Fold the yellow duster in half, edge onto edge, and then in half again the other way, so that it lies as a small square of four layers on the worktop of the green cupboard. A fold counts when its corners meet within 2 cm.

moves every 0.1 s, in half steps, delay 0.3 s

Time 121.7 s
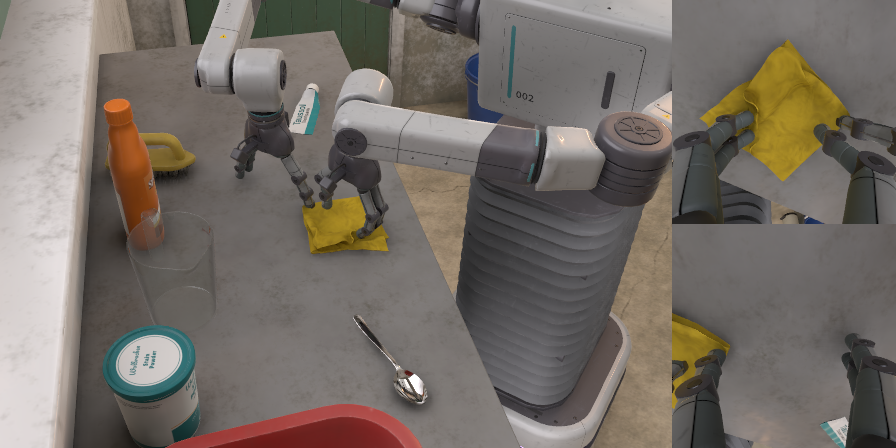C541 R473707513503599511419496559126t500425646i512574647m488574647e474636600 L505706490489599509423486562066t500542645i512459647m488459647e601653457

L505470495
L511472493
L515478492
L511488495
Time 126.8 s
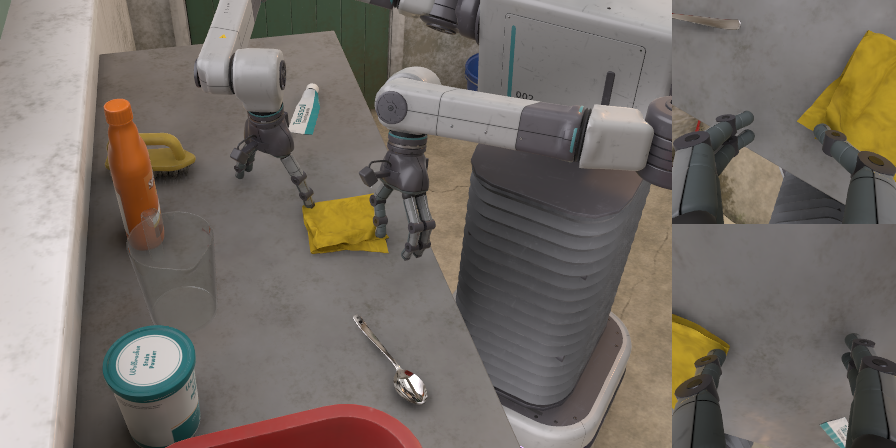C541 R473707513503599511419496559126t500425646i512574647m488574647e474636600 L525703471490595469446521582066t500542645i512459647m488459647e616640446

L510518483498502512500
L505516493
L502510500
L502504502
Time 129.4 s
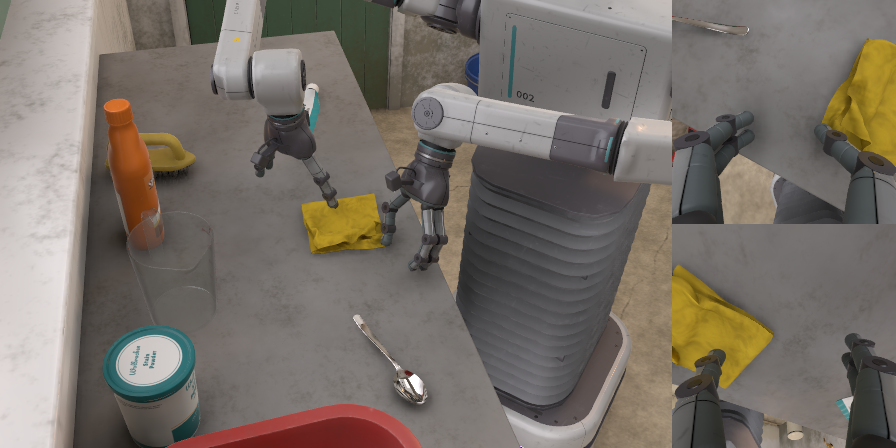C541 R487700502507598520419494558126t500425646i512574647m488574647e475628581 L528707469473590467445514582067t500543645i512459647m488459647e623642441

R533516478506500497500
R517518490 Lt500504501
R508516497 Lt500503501
R502512500
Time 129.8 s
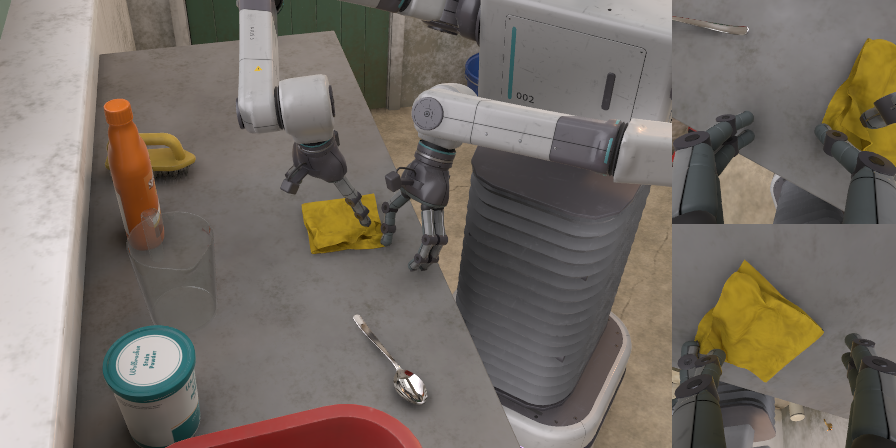C541 R499702493511595527419493559126t500425646i512574647m488574647e477627567 L528707469473590467445514582067t500543645i512459647m488459647e623642441

R502504500
R503500496
R505498491
R507498491
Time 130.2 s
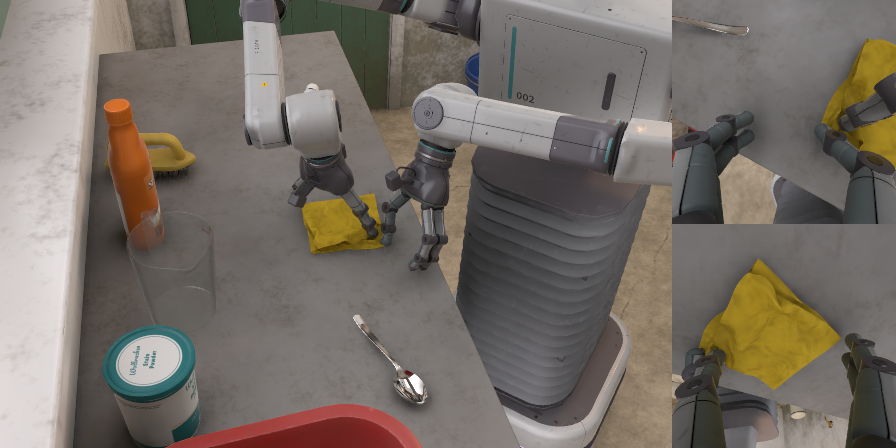C541 R500706492511595528419492558126t500425646i512574647m488574647e477628566 L528707469473590467445514582066t500542646i512459647m488459647e623642441

R507498491
R507498491t500499500 Lt500503500
R505500491
hold
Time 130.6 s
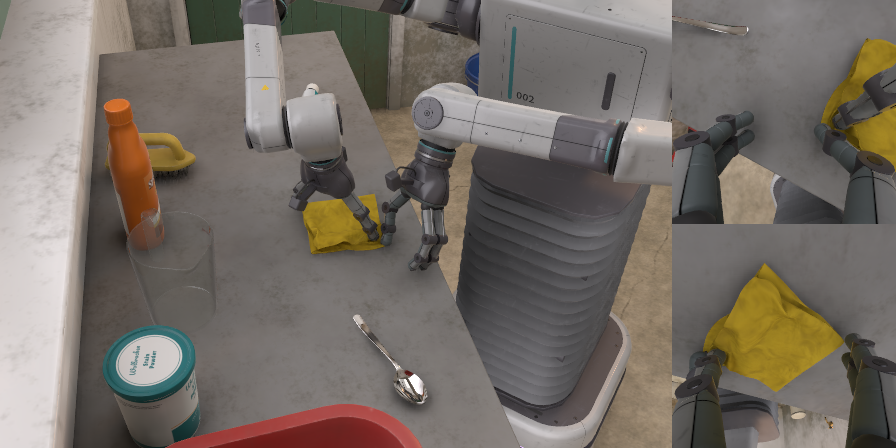C541 R501706490511595528419492558126t500425646i512574647m488574647e478628564 L528707469473590467445514582066t500543646i512459647m488459647e623642441

R504498498
hold
Rt500498499
R504498501
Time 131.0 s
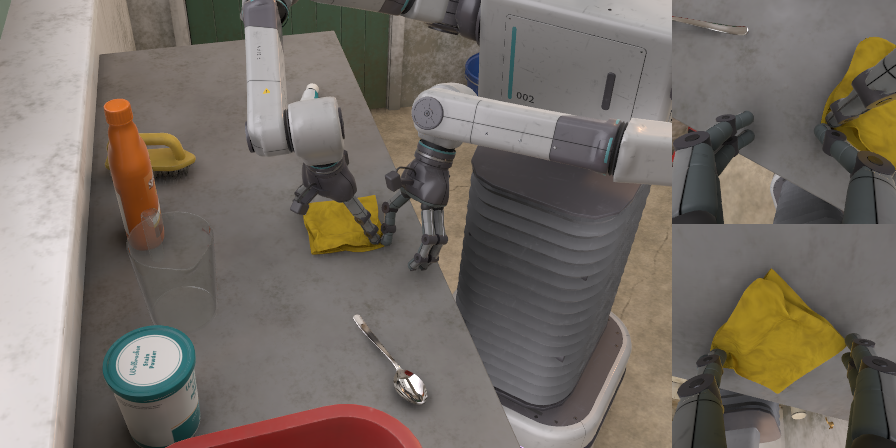C541 R501706489511595528419493558126t500426646i512574647m488574647e478628563 L527707469473590467445514582066t500542646i512459647m488459647e623642441

R506498503 Lt500503500
R507496505t500497498
R509496507500500500500
R511496509t500496498
R511496509
R509496507t500495498
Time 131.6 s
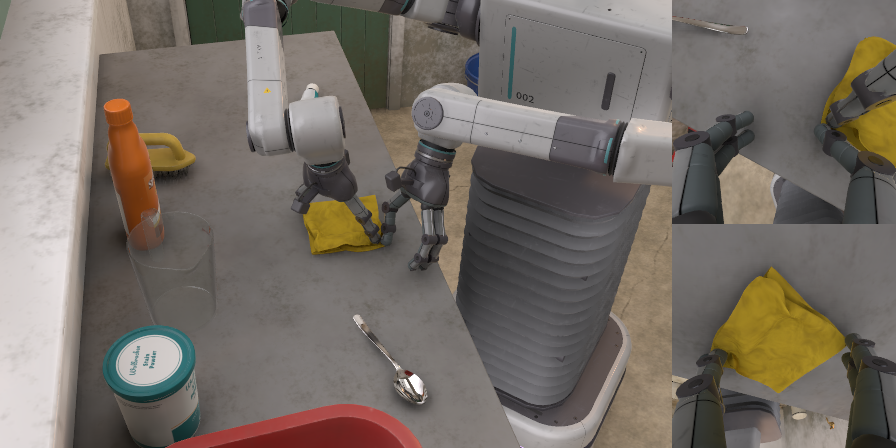C541 R502706489512595528419493559126t500427646i512574647m488574647e478628563 L528707469473590467445514582066t500542645i512459647m488459647e623642441

R508498503
R506500501t500494498
hold
Rt500493498
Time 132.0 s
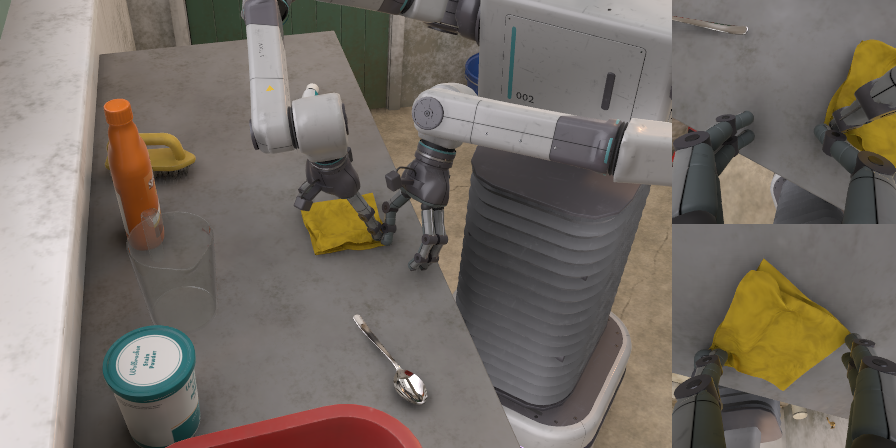C541 R503706491512595528420493559126t500427646i512574647m488574647e478628564 L528707470473590467445514583066t500542645i512459647m488459647e623642441

Rt500493497
hold
Rt500493496
Rt500492496 L504498500
R504498500 L510490499
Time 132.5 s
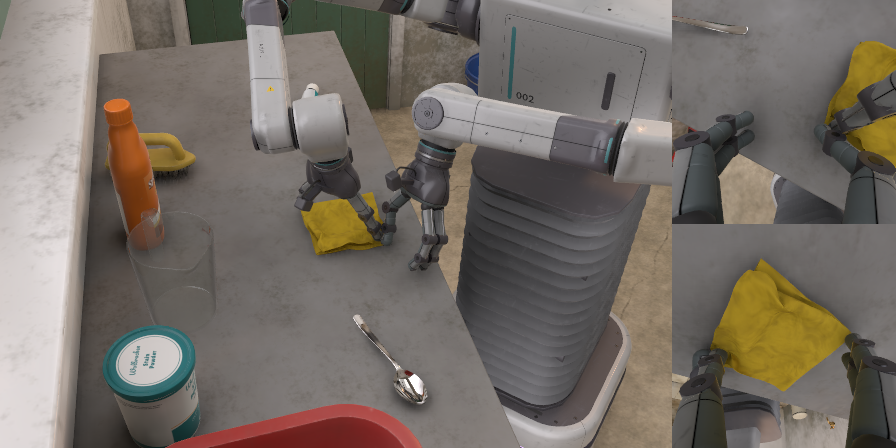C541 R503707491512595528419493559126t500427646i512574647m488574647e478628564 L528707470473590467445514583066t500542645i512459647m488459647e623642441

L513480506e502488502
Re498508496 L516472518e500482504
R502496502 L514474531e495484507
Rt500498499 L504484536
Rt500503502 L494492533t500499500
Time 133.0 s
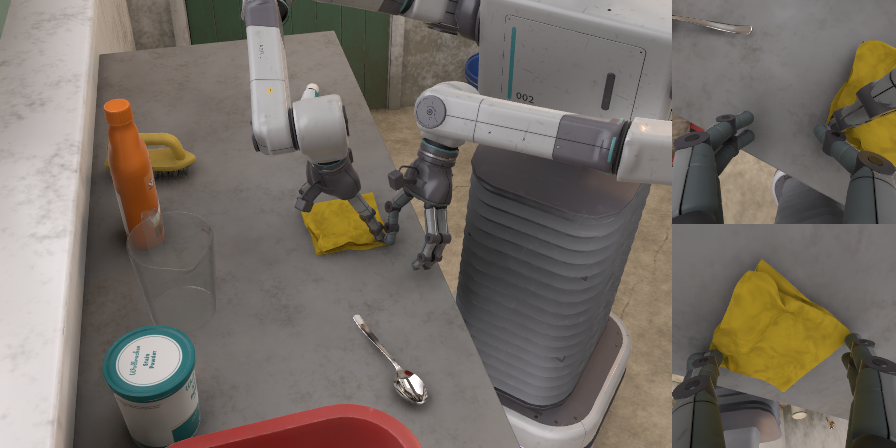C541 R503707490512595528419493558126t500422644i512574647m488574647e478628564 L529705470473590466445514582066t500542645i512459647m488459647e624639441

Rt500505503 L487498526t500498500
Rt500505502 L488498518
L495498509t500498500
Lt500499500
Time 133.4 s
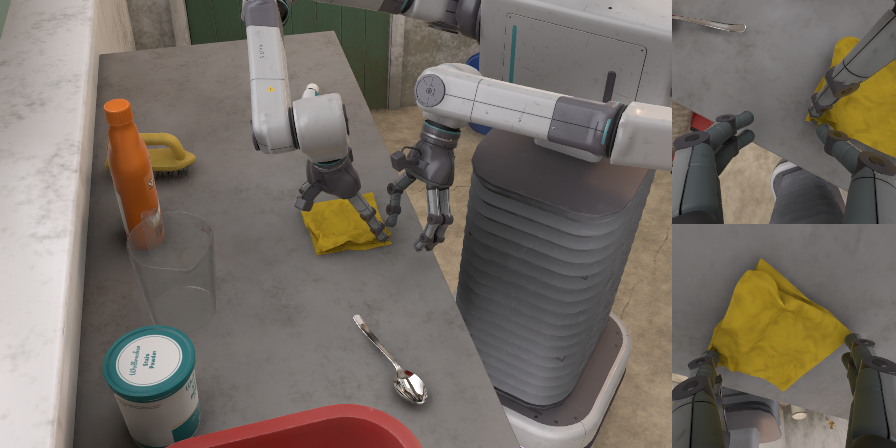C541 R503707491512595528419493558126t500421644i512574647m488574647e478628564 L529702477473590466445515582068t500544646i512459647m488459647e620638443

hold
hold
L505494491498514502500
L510492483497528504500
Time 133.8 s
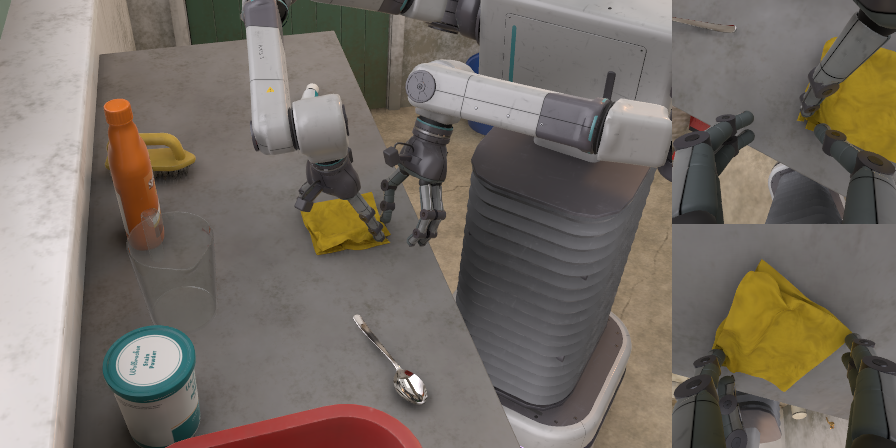C541 R503707491512595528419493558126t500425645i512574647m488574647e478628564 L528703478473590466445515582066t500543646i512459647m488459647e619638444

L511492476495534507500
L509496477497534508500
L503498477497534508500
L497500476497534506500
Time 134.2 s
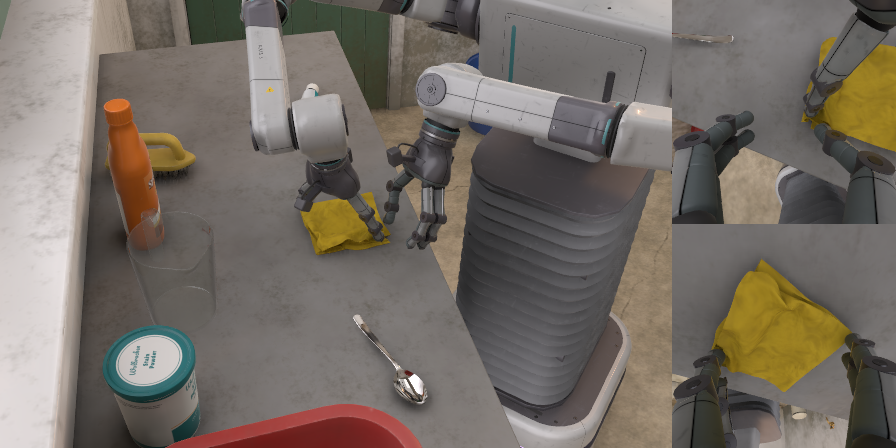C541 R503707491512595528419493558126t500425645i512574647m488574647e478628564 L528702475466589469459515590066t500543646i512459647m488459647e625638440

L492504481497532506500
L490508483497532506500
L489512489499534506500
L487514494501532506500
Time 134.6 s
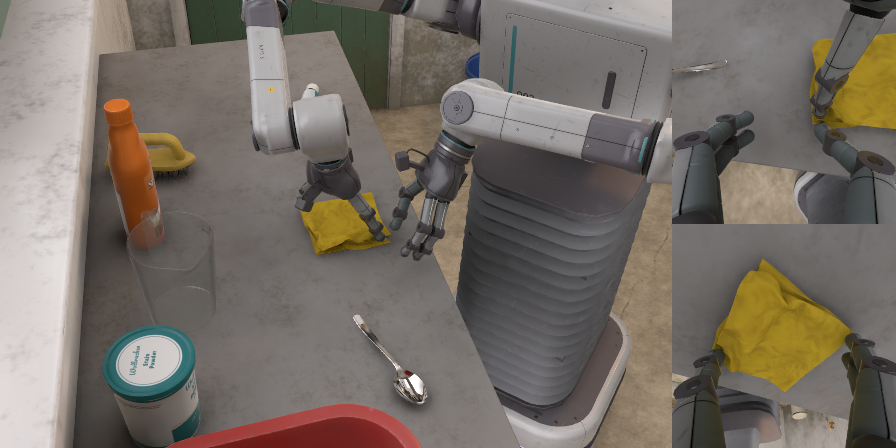C541 R503707491512595528419493558126t500425645i512574647m488574647e478628564 L527702471454586477481516597066t500543646i512459647m488459647e634641436

L490512497500520504500
L494510501
hold
hold
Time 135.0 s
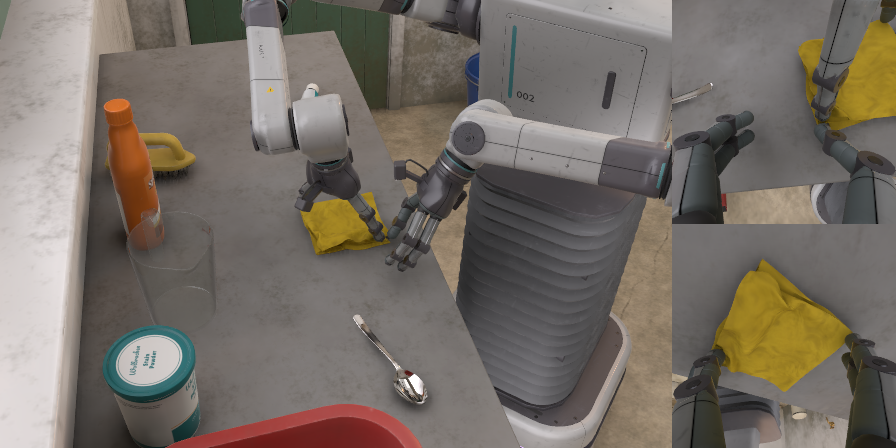C541 R503707491512595528419493558126t500425645i512574647m488574647e478628564 L524706469448584487501516599066t500543646i512459647m488459647e638646434

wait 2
L502500500
L502504500
L502504502
L502502502
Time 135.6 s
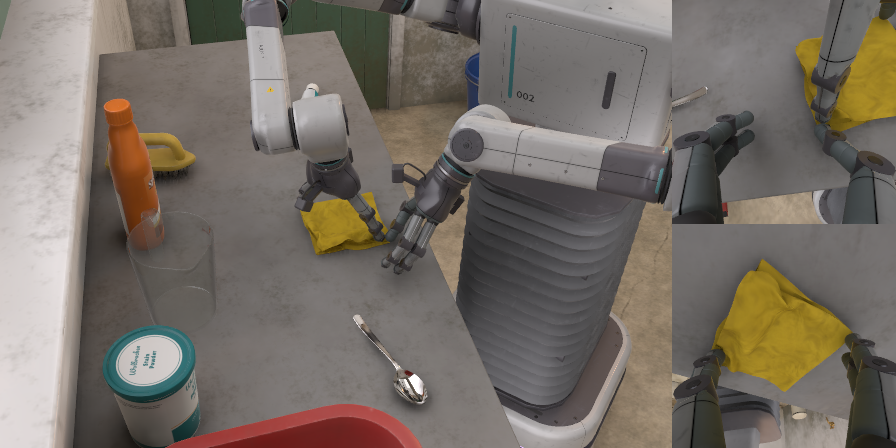C541 R503707491512595528419493558126t500425645i512574647m488574647e478628564 L524706469447584487502516599066t500543646i512459647m488459647e637647434

R502494502
R500490502
R496486502
R495486505
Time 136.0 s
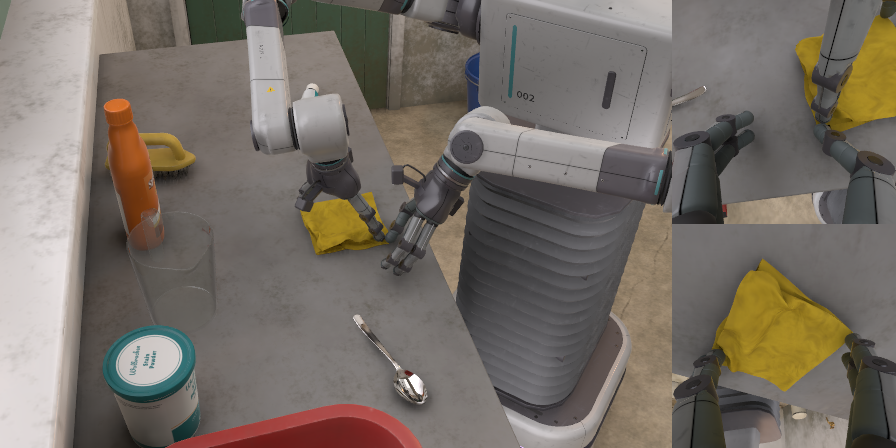C541 R503706491512595528419493558126t500425645i512574647m488574647e478628564 L524707469447584487502516599065t500542645i512459647m488459647e637647434

R495488509
R495488511
hold
R500494504
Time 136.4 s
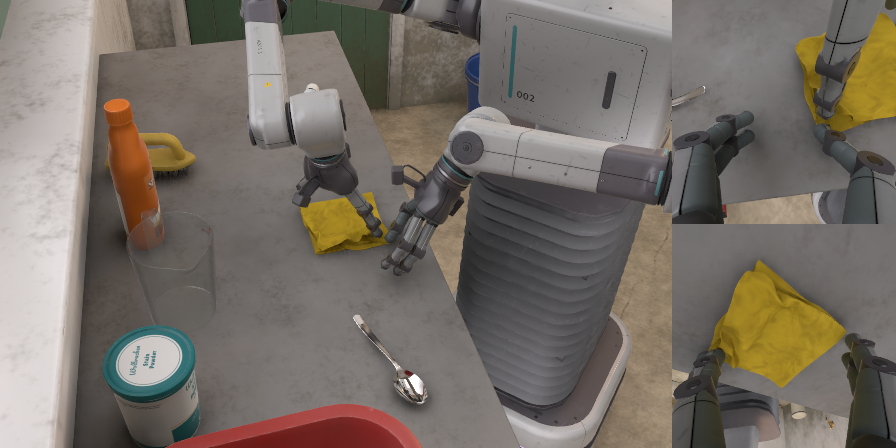C541 R501704492512595528419493559126t500425645i512574647m488574647e478628566 L524707469447584488502516599065t500542645i512459647m488459647e637647434

Lt500501500
hold
hold
R497496504
R493498507
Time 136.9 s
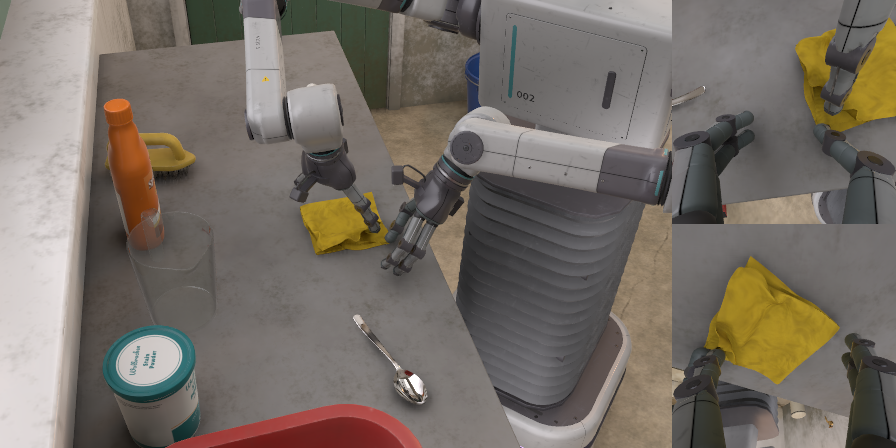C541 R501704493512595528419493558126t500425645i512574647m488574647e477627567 L524707469447584488502516599065t500542645i512459647m488459647e637647434

R493502507 Lt500501501
R499508504
R502510502
R504508500 Lt500502500
R508502497
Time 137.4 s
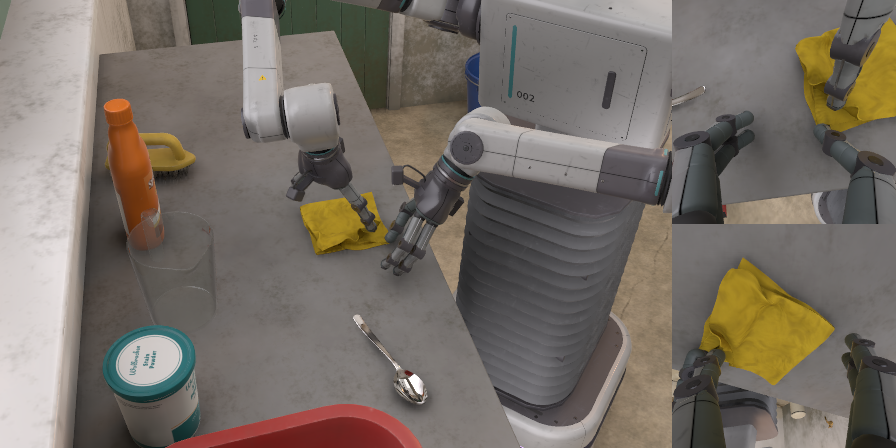C541 R499704494512595528419493559126t500425645i512574647m488574647e477628568 L524707469447584488502516599065t500542646i512459647m488459647e637647434

R509498495
R511496495 Lt500502500
R511498495
R511498493
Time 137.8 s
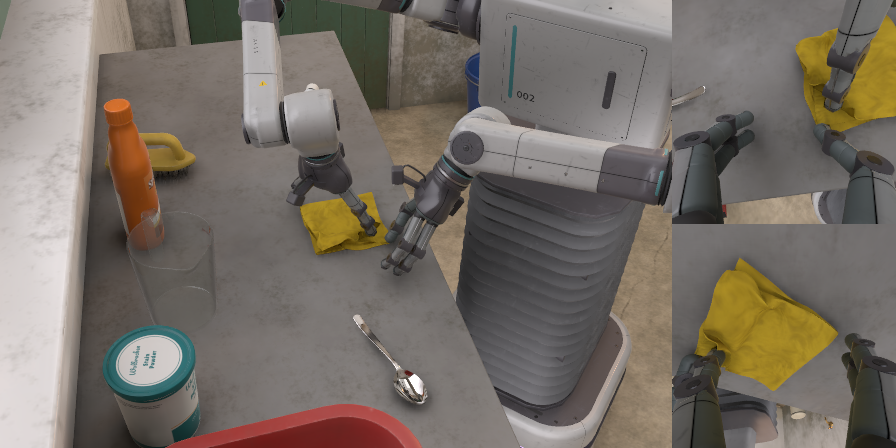C541 R500706493512595528419493558126t500425645i512574647m488574647e477628567 L524707469447584488502515599066t500542646i512459647m488459647e637647434

R511498493
R509498495
R508498497
hold
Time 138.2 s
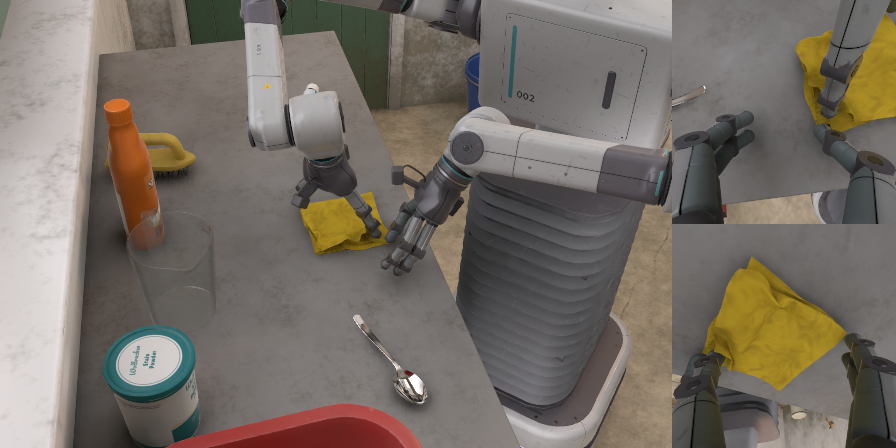C541 R502706492512595528419493558126t500425645i512574647m488574647e478628565 L524707469447584488502516599066t500542645i512459647m488459647e637647434

R504498500
hold
hold
R500488502
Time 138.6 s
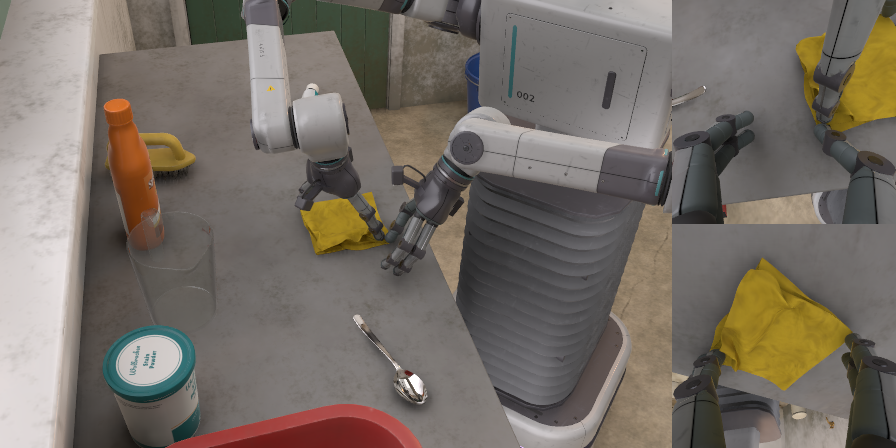C541 R503706491512595528419493558126t500425645i512574647m488574647e478628565 L524707469447584488502516599066t500542645i512459647m488459647e637647434

R497478504
R487470510 L502496502
R478468517e495500521 L504488501
R463478529e492506529 L504478501
R449488541e489508542 L502472502t500499500
